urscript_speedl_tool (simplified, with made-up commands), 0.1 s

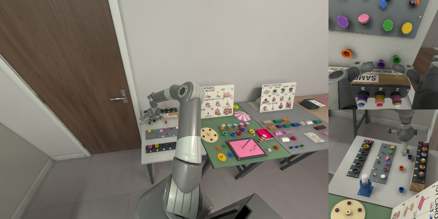R -96 764 723, -6 99 12, -98 -3 -19, 45, tips 0 -35 157, 30 124 157, 0 33 160, -30 124 157. Camera 826, 0 66 75, 100 0 0

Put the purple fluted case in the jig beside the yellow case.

speedl(in_tool([-0.058, -0.018, 0.082, -0.01, 0.00, -0.30]), a=5)
rq_move(181)
set_thumb([0.000, 0.000, 0.000])
set_index([0.000, 0.000, 0.000])
set_middle([0.000, 0.000, 0.000])
set_ring([0.000, 0.000, 0.000])
